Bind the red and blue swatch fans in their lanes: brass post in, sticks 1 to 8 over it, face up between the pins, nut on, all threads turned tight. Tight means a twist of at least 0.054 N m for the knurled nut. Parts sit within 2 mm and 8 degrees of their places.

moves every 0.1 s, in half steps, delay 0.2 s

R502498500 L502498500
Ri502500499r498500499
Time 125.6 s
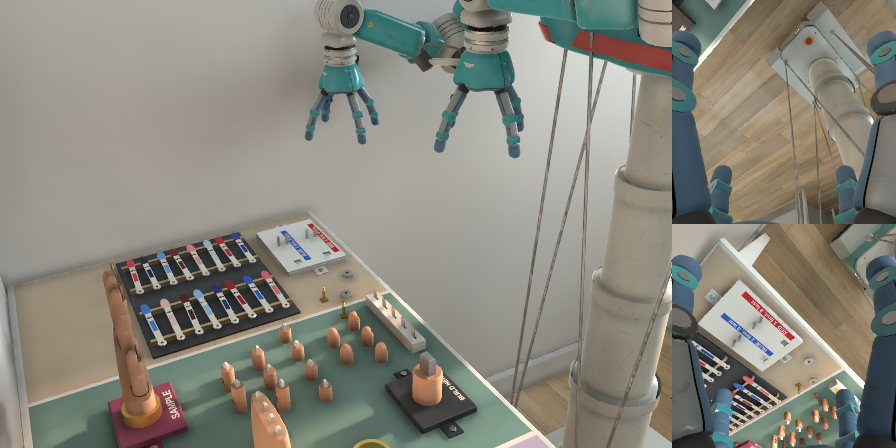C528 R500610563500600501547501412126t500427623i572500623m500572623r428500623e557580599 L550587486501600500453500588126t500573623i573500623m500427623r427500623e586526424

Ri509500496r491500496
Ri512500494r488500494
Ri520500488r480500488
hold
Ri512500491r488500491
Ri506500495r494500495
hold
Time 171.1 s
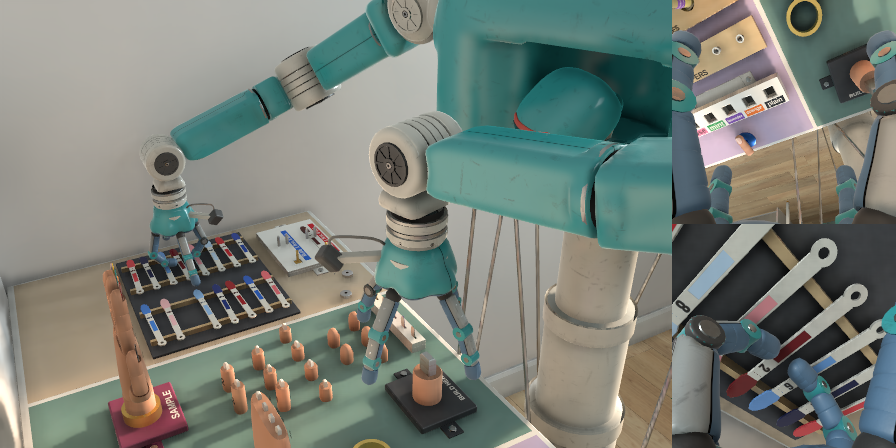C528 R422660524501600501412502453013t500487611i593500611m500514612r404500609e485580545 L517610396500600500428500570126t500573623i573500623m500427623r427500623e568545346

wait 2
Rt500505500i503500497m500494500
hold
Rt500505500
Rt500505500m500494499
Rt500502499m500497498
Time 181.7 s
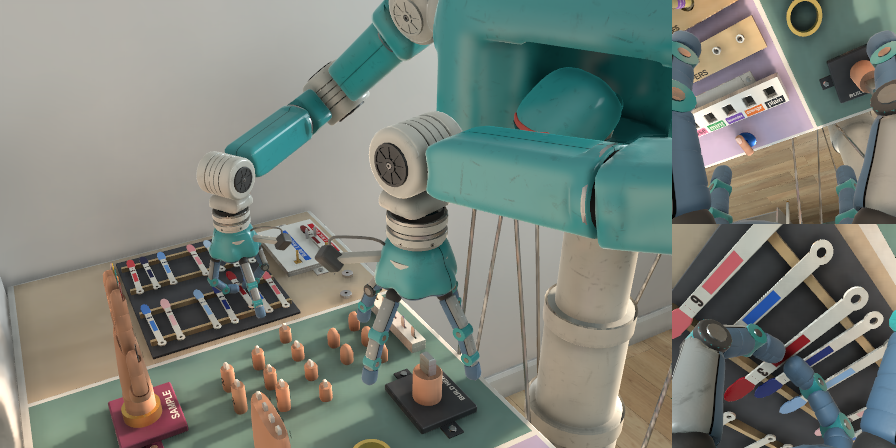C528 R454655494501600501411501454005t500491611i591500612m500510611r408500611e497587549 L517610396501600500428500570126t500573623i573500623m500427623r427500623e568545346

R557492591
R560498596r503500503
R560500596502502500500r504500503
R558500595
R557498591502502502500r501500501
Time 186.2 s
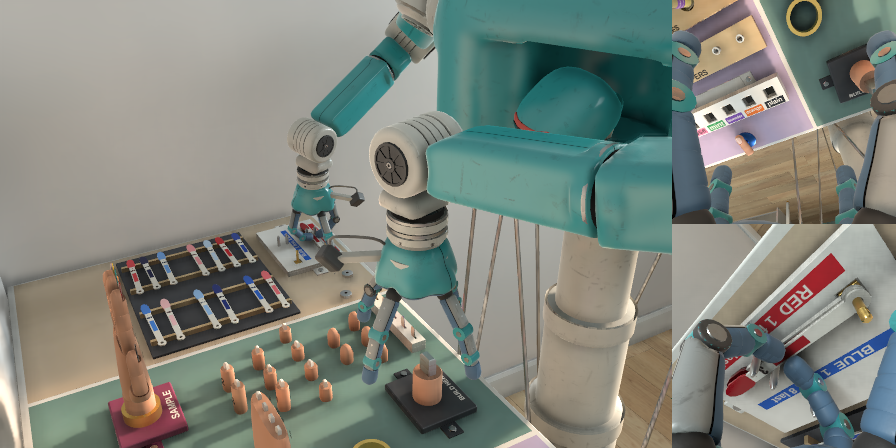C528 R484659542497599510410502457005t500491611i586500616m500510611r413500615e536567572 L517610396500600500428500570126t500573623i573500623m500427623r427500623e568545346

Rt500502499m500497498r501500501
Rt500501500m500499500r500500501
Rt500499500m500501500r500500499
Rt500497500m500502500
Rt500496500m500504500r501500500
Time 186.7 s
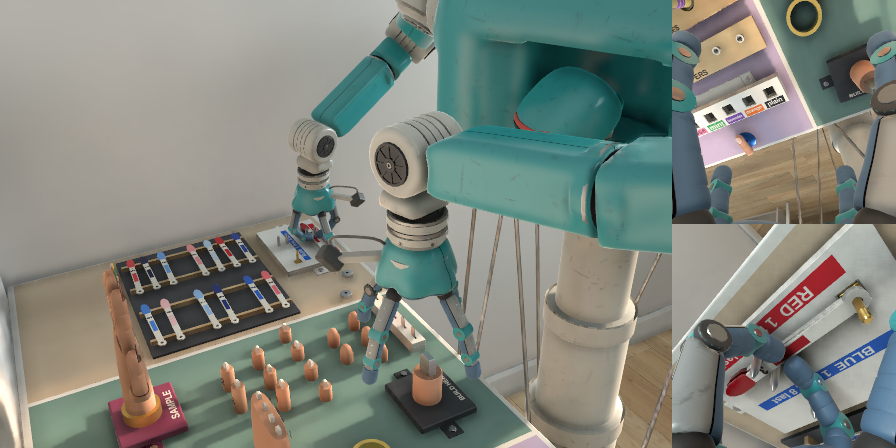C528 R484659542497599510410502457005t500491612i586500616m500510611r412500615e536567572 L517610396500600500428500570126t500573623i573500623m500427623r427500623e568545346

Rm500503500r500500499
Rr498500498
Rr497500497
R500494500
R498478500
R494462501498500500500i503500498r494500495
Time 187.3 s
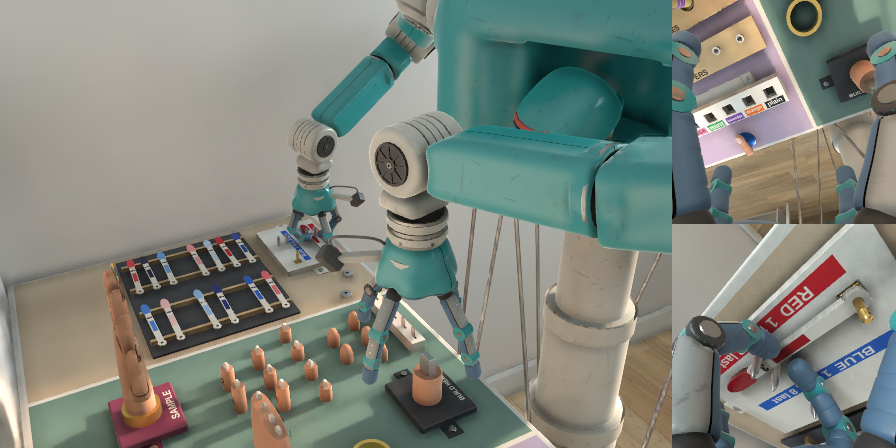C528 R484659542497599510410502457012t500487612i586500616m500513611r417500619e536566572 L517610396500600500428500570126t500573623i573500623m500427623r427500623e568545346

R471460494496500499500i506500496r491500494
R441466488496498497500i508500495
R418478483495498497500i507500495r492500494
R406492481493498496500
R402496478493500496500i502500498
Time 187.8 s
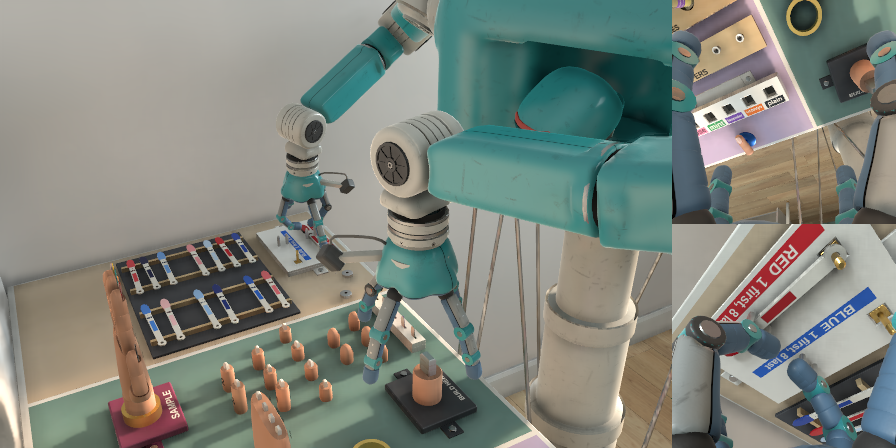C528 R478652541498600508410501457012t500487612i591500612m500513611r412500616e530563573 L517610396500600500428500570126t500573623i573500623m500427623r427500623e568545346

R404498479494500499500r497500497
R412498482494498499500r497500497
R422500484495498497500r497500497
R439512488r497500498
R459524492498500500500
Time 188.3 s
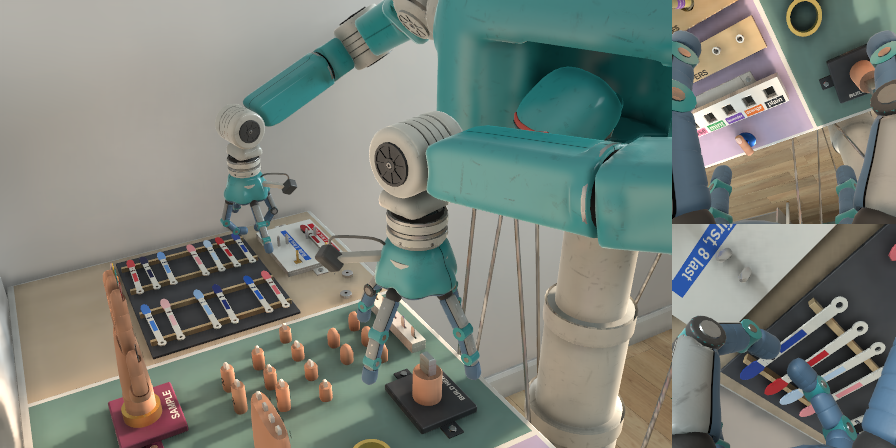C528 R452651536500600502410501456012t500487612i596500609m500513611r409500613e510568567 L517610396500600500428500570126t500573623i573500623m500427623r427500623e568545346

R480528496498500500500
R496526499498500500500r496500496
R502516500r497500497
hold
hold
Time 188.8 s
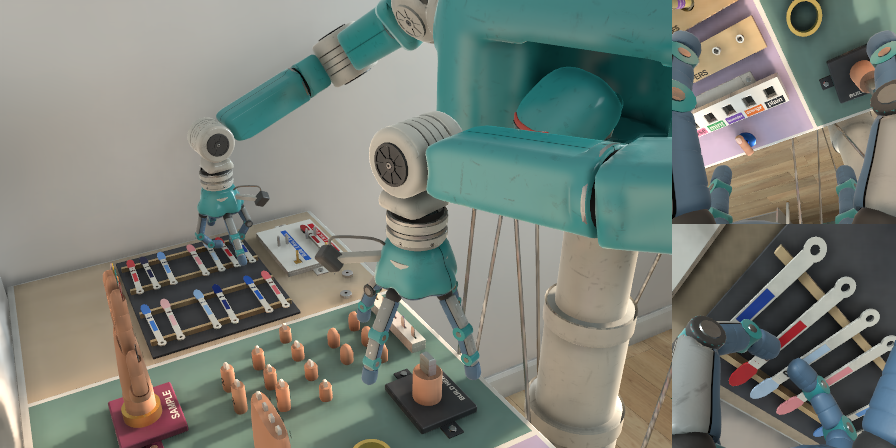C528 R442657534502600499411502455012t500487612i596500609m500513611r406500611e502574561 L517610396500600500428500570126t500573623i573500623m500427623r427500623e568545346

hold
R500502502
R500510502
R500510500
R500508500
hold
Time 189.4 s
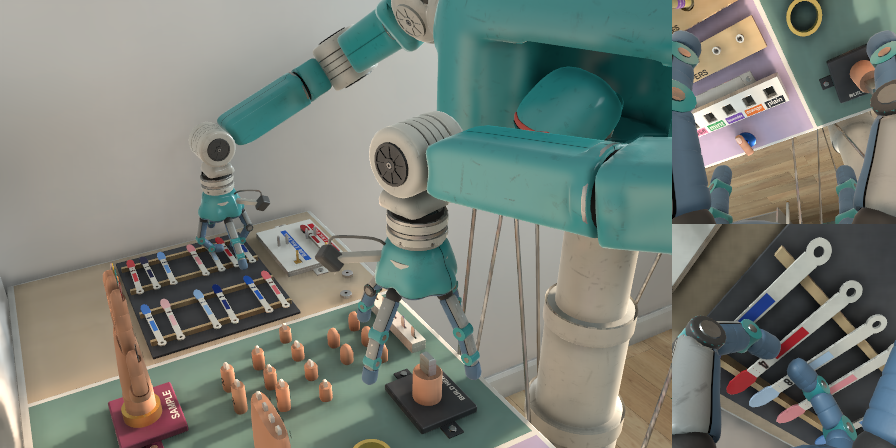C528 R442659534502600499411502455012t500487612i596500609m500513611r404500608e502575560 L517610396500600500428500570126t500573623i573500623m500427623r427500623e568545346

hold
hold
Rt500505500m500495500
hold
Rt500505500m500495500
Rt500506500m500495500
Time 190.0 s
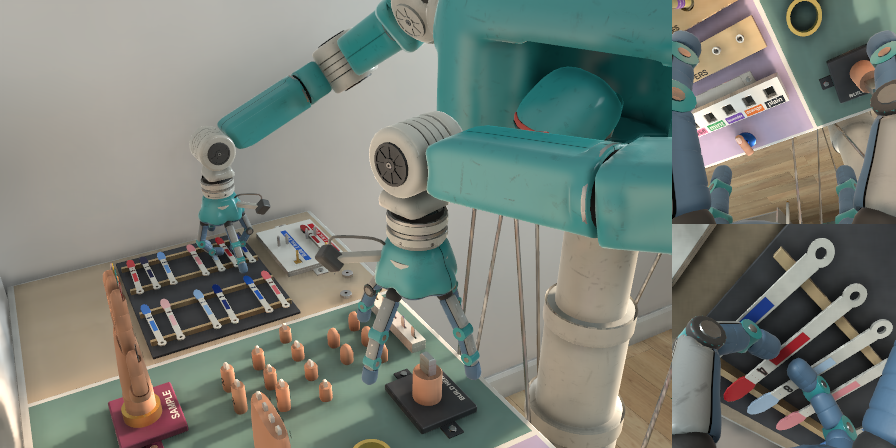C528 R442660534502600499411502455009t500489612i596500609m500511611r404500608e501576560 L517610396500600500428500570126t500573623i573500623m500427623r427500623e568545346

Rt500502498m500497498
Rt500503497i497500503m500496496r503500503
R502492502i496500504r504500503
R502478500i495500504r505500504
R508462502t500502498i497500503r505500504
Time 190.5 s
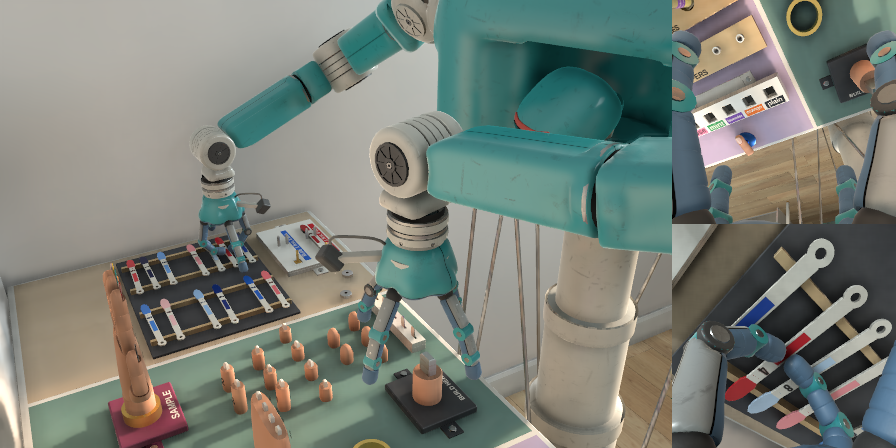C528 R442660534502600499411502455005t500492612i595500609m500510612r405500609e502576560 L517610396500600500428500570126t500573623i573500623m500427623r427500623e568545346

R521448506r504500503
R549454512502500500500i497500502r504500503
R580476518
R600494522502502502500
R605498523i498500501r502500501
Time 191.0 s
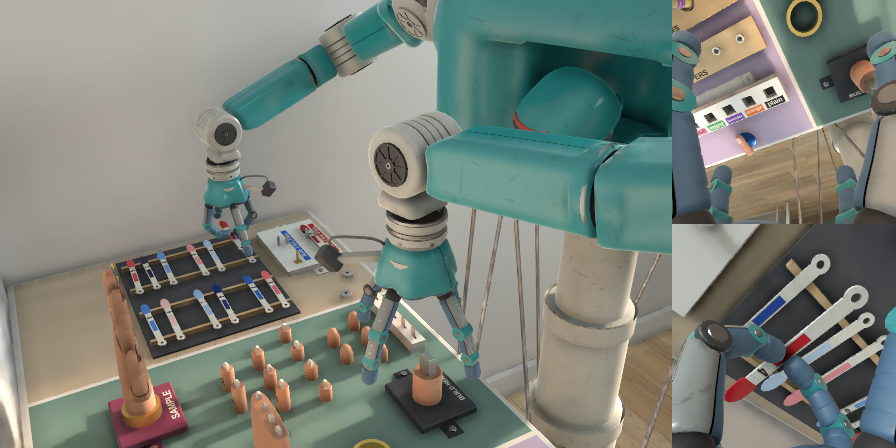C528 R447651535502600500411502455005t500491612i591500613m500510611r411500614e506569565 L516610396501600500428500570126t500573623i573500623m500427623r427500623e568545346

R600498522502502500500
R588498518e576480517
R576500515502500500500e567488509
R562504515e556488507
R543510511
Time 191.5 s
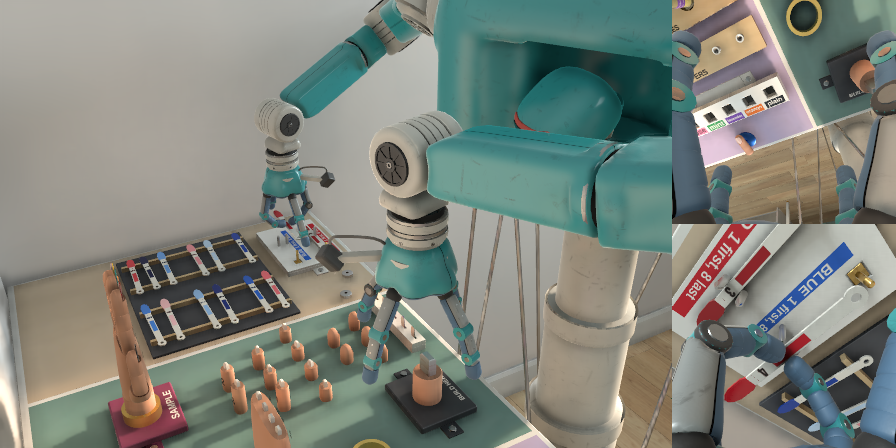C528 R476650541501600502410501456005t500491612i587500615m500510611r414500616e531562574 L517610396501600500428500570126t500573623i573500623m500427623r427500623e568545346

R524514505
R510512502
R502506500
hold
hold
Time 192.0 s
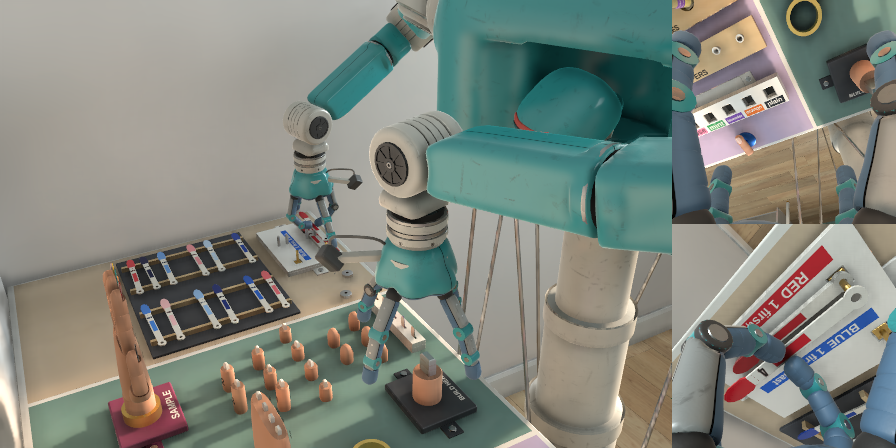C528 R484653543501600502410501456005t500491612i587500615m500510611r414500616e536562574 L517610396501600500428500570126t500573623i573500623m500427623r427500623e568545346

hold
R500500502
R500502502502502500500
R502506500
R502508500
R500508500
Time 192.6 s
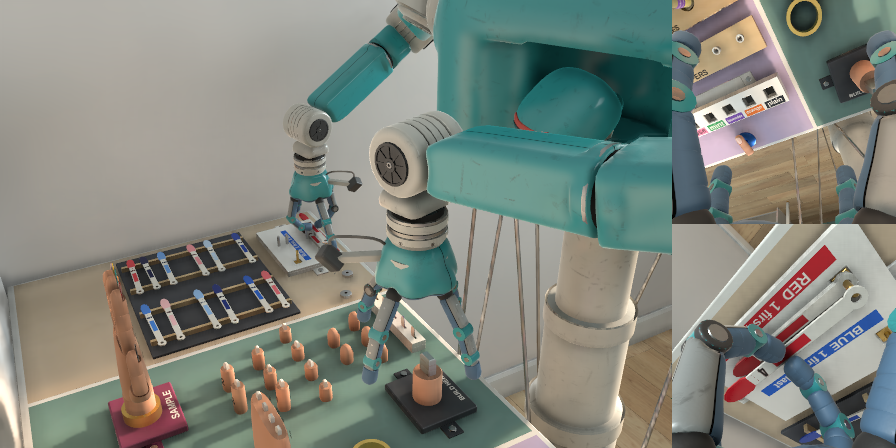C528 R484654543501600503410502457005t500491612i587500615m500510611r414500616e536563573 L517610396500600500428500570126t500573623i573500623m500427623r427500623e568545346

R500510500
R500508500
R500506500
hold
hold
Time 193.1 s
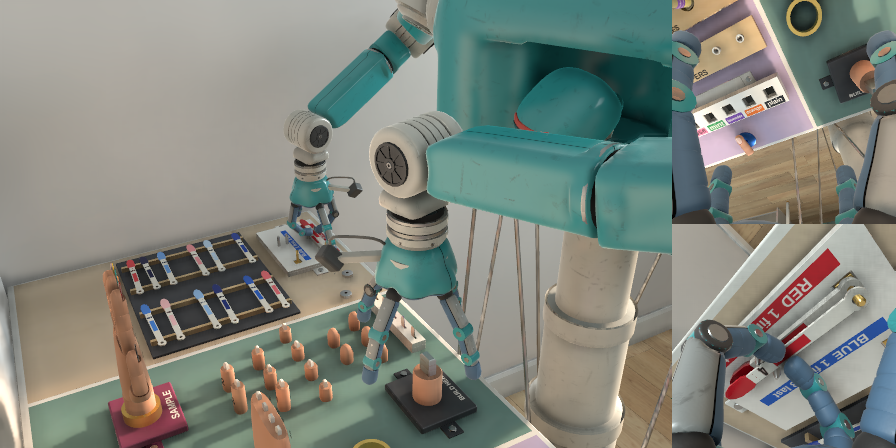C528 R484657543501600503410502457005t500491612i587500615m500510611r414500616e536564573 L517610396500600500428500570126t500573623i573500623m500427623r427500623e568545346

hold
R502498500502500502500
R502498500504500503500
R502498500504500503500
R500498500504500503500
R500498498504500501500
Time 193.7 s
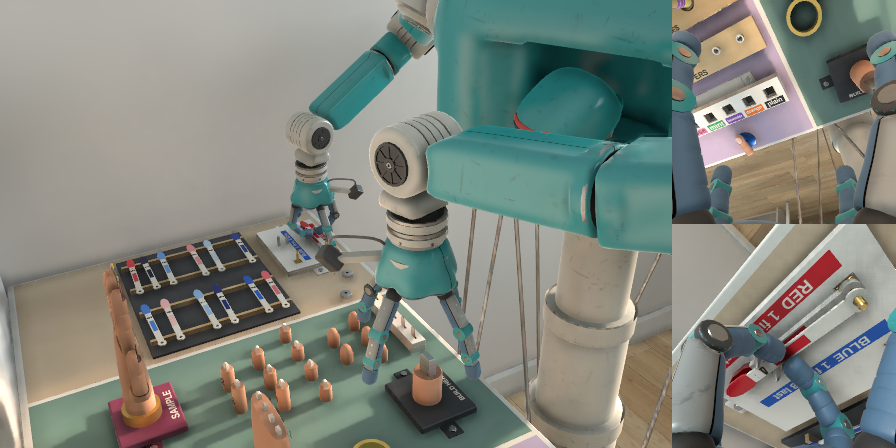C528 R484657543499600504410501457005t500491612i587500615m500510611r414500616e537565573 L517610396500600500428500570126t500573623i573500623m500427623r427500623e568545346

R500498498504500501500
hold
hold
hold
R500502500502500500500
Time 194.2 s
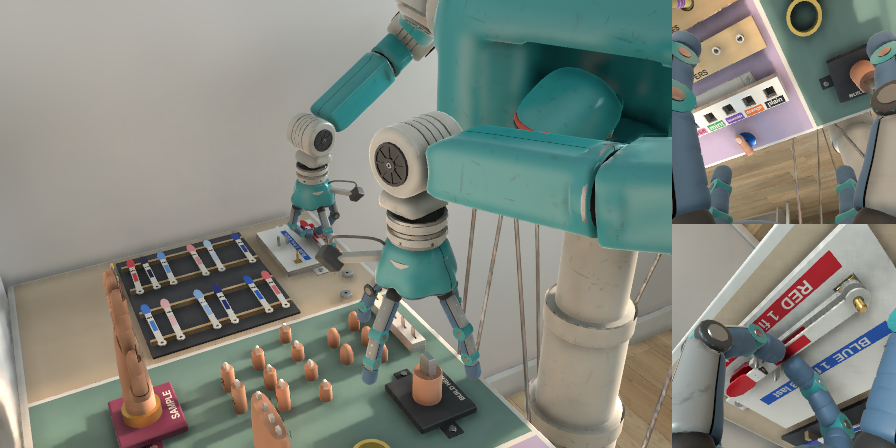C528 R484657543498600507410501457005t500491612i587500615m500510611r414500616e537566572 L517610396500600500428500570126t500573623i573500623m500427623r427500623e568545346

R500508500505500503500
hold
hold
Rt500503497i499500501m500497498
hold
Rt500502498m500497499
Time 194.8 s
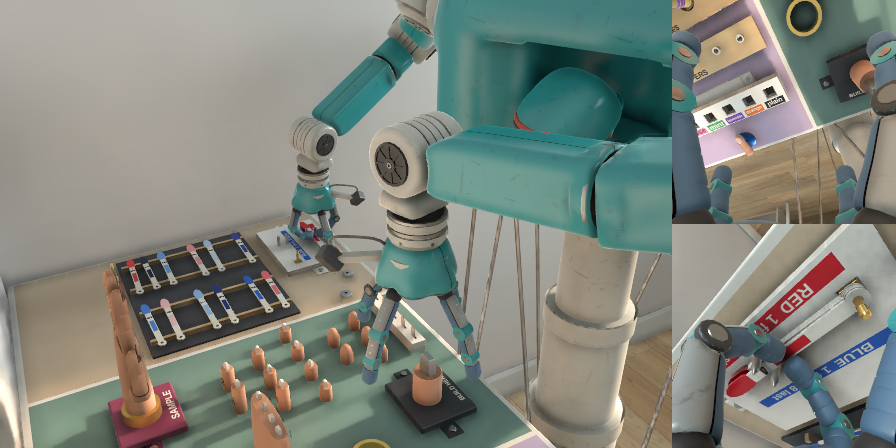C528 R484658542497599509410501457005t500491612i587500615m500510611r414500616e537567572 L517610396500600500428500570126t500573623i573500623m500427623r427500623e568545346

Rt500501500i500500499m500499500
Rt500499501i501500499m500501500
Rt500497500i501500499m500502499
Rt500496500m500504499
Rt500496500i504500497m500503500r496500497
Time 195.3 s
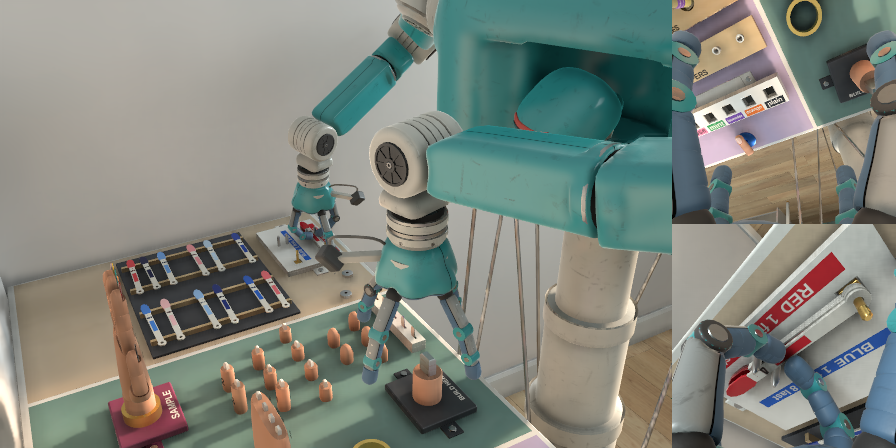C528 R484658543497599509410501457005t500492611i586500616m500510612r414500616e537567572 L517610396500600500428500570126t500573623i573500623m500427623r427500623e568545346

Ri506500496r493500496
Ri507500495r492500494
R500496500
R498478500i504500497r496500497
R488460498
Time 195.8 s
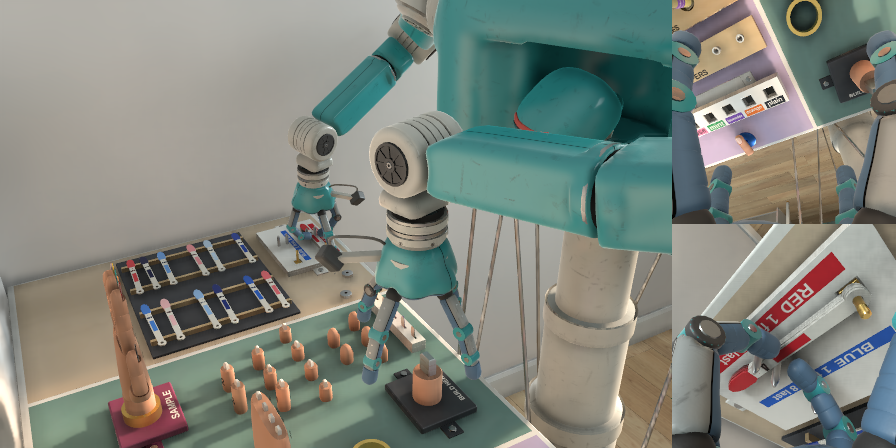C528 R484658543497600509410501457013t500487612i592500612m500513611r408500612e537567572 L517610396500600500428500570126t500573623i573500623m500427623r427500623e568545346

R458464485498500500500
R425478475496500497500
R404490469496502497500
R401496466496502499500
R399496465496502499500
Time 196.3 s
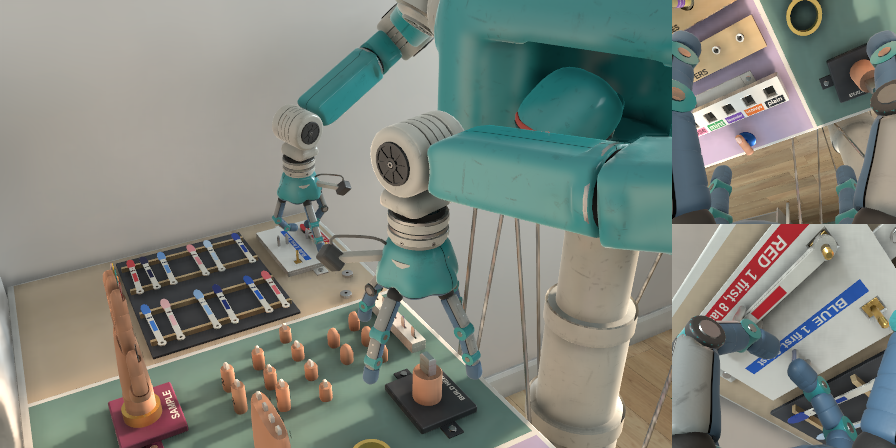C528 R475652540497600508410501457013t500487612i596500609m500513611r404500609e529566572 L517610396500600500428500570126t500573623i573500623m500427623r427500623e568545346

R399496465496502499500
R399498465496502497500
R399498465
R401496466496502499500
R399496465496502499500
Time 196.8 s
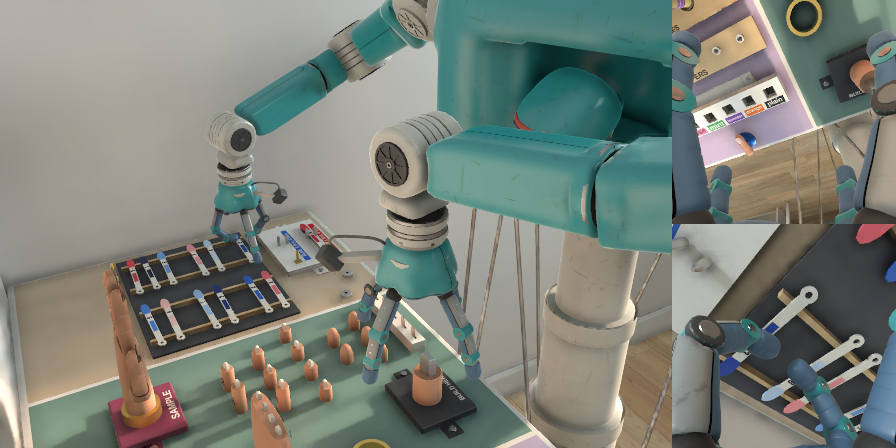C528 R448652530499600505409501459013t500487612i596500609m500513611r404500609e506574563 L517610396500600500428500570126t500573623i573500623m500427623r427500623e568545346

R400498468496502499500
R400498468496502499500
R405498467
R413498468498500500500
R429506476498500500500
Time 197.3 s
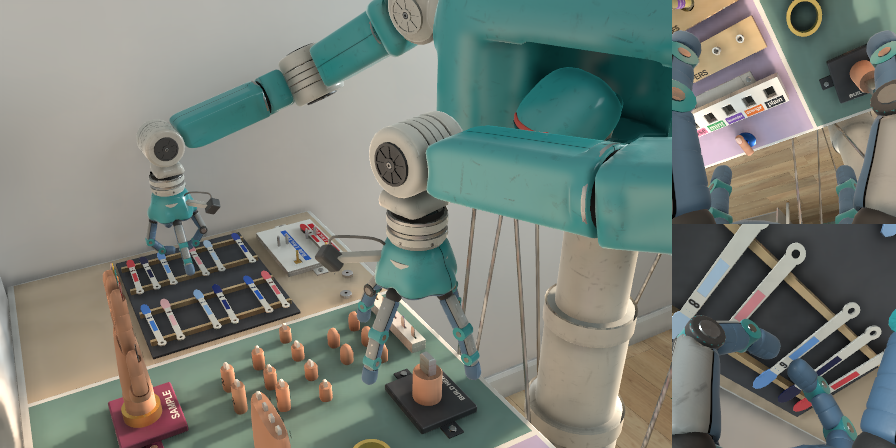C528 R420652521501600501408502461013t500487612i596500609m500513611r404500609e484579546 L517610396500600500428500570126t500573623i573500623m500427623r427500623e568545346

R446516483498502500500
R469522492
R488524498
R500516500
hold
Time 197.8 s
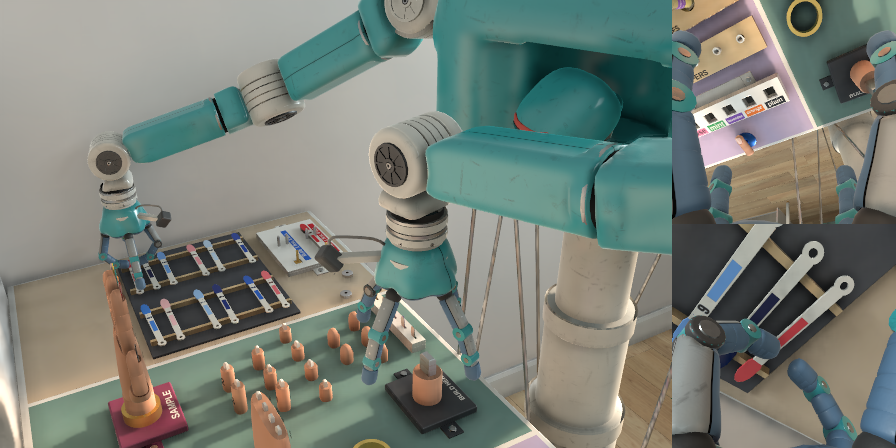C528 R402655515502600499408502462013t500487612i596500609m500513611r404500609e470580525 L516610396500600500428500570126t500573623i573500623m500427623r427500623e568545346

hold
R502506502498498500500
R502512502
R502512500500498500500
R502508500
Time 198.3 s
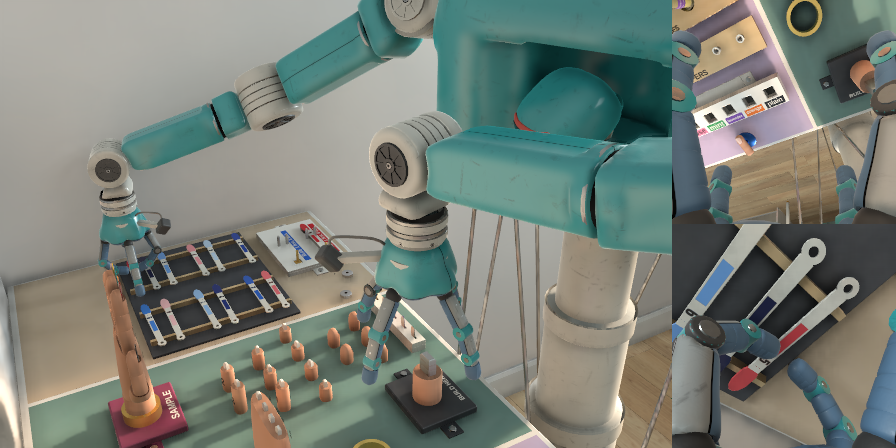C528 R402658515502600499408501461013t500487612i596500609m500513611r404500609e469581523 L517610396500600500428500570126t500573623i573500623m500427623r427500623e568545346

R502504500
hold
hold
Rt500505500m500496500
Rm500495500
Rt500505500m500495500
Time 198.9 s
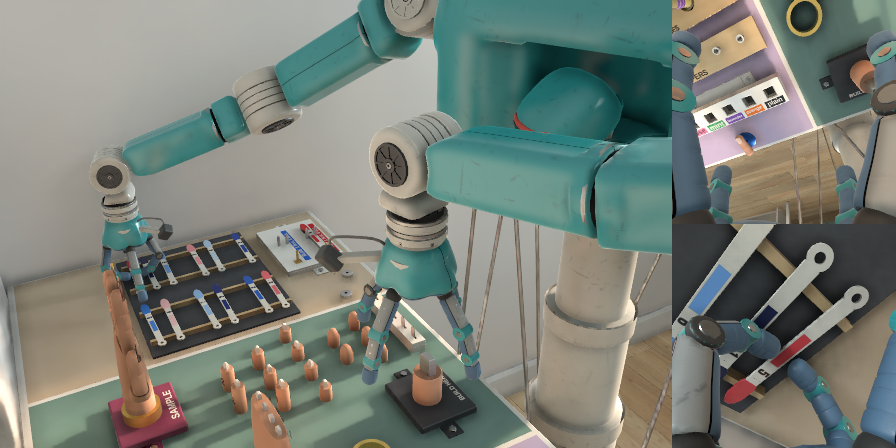C528 R402660515502600499408501460013t500487612i596500609m500513611r404500609e469581521 L517610396500600500428500570126t500573623i573500623m500427623r427500623e568545346

Rt500505500m500495500
Rt500502498m500498498
Ri498500502m500496497r502500502
R502498500t500502497i497500503r503500503
R502486500i496500503r504500503
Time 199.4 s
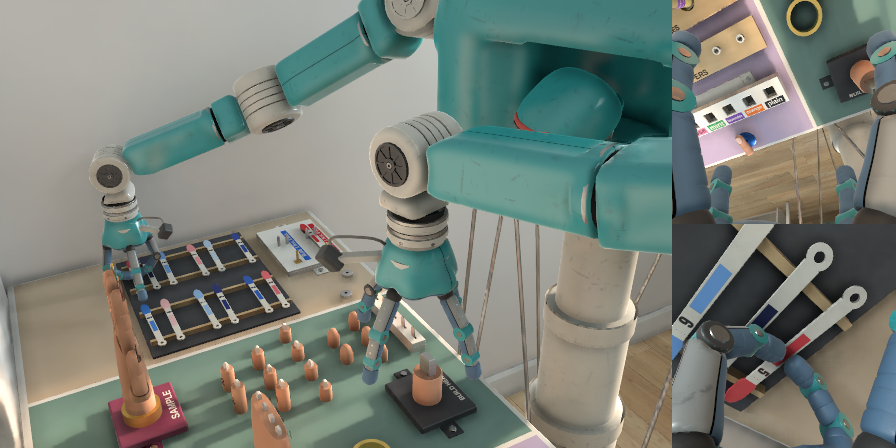C528 R402660515502600499408501460005t500492612i596500609m500510612r404500609e469581522 L517610396500600500428500570126t500573623i573500623m500427623r427500623e568545346

R502470502i497500503r503500503
R511454506500498502500
R529448510i496500503r504500503
R557462522i497500502r503500502
R584482529
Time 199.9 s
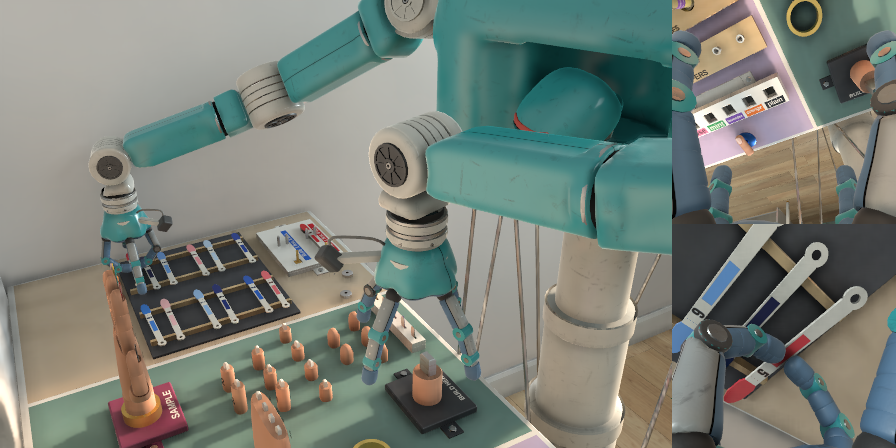C528 R403655515502600499408501460005t500491611i592500612m500510611r408500612e471580527 L516610396501600500428500570126t500573623i573500623m500427623r427500623e568545346

R597494534500498500500i498500501r502500501
R599496534i498500502r503500502
R599498534
R601500535502500500500
R603500535i502500499
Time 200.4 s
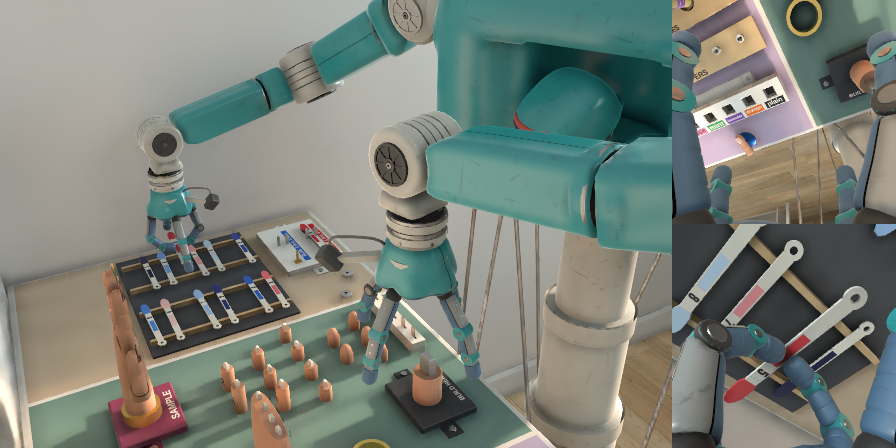C528 R425650523501600500409501459005t500491611i588500615m500510611r412500615e488577551 L517610396501600500428500570126t500573623i573500623m500427623r427500623e568545346

R601498535500498500500
R599498534500498498500
R599498534
R599500534502498500500
R595500533
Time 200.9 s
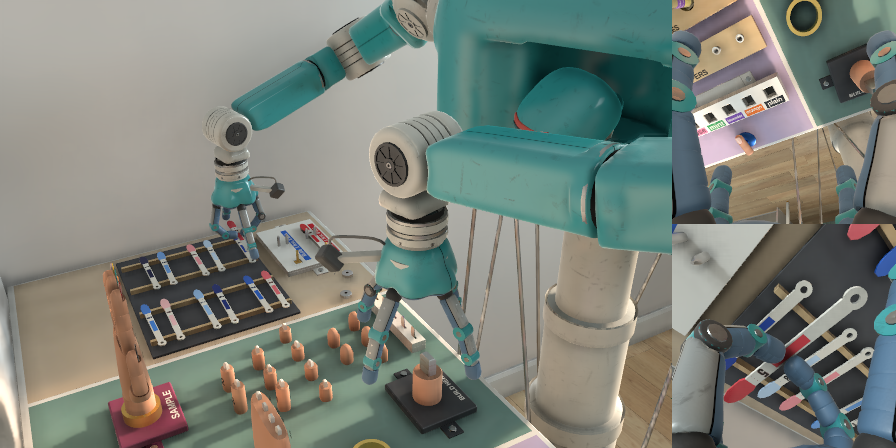C528 R452650532501600501409501458005t500491611i588500615m500510611r414500616e510571566 L517610396501600500428500570126t500573623i573500623m500427623r427500623e568545346

R590498530
R576498528
R565502523
R550506516
R531512510
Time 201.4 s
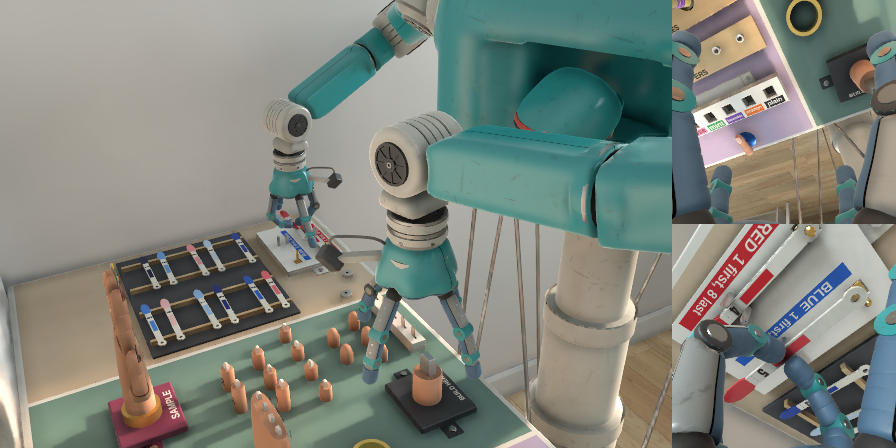C528 R477650540500600502410501457005t500491611i588500615m500510611r414500616e531564573 L517610396501600500428500570126t500573623i573500623m500427623r427500623e568545346

R513516505502498500500
R504510501
hold
hold
R502500502
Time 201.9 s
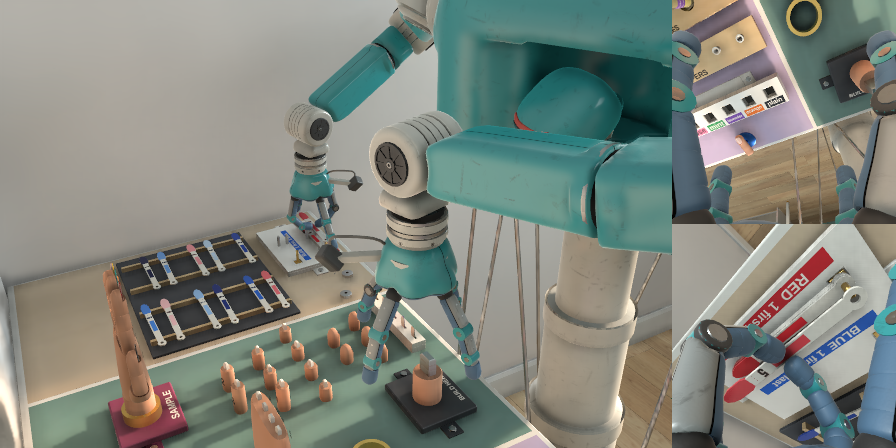C528 R484653542500600502410501456005t500491611i588500615m500510611r414500616e537563573 L517610396500600500428500570126t500573623i573500623m500427623r427500623e568545346

R502504502
R500506500498502500500
R500508500
R500510500500500500500
R500510500
R500506500
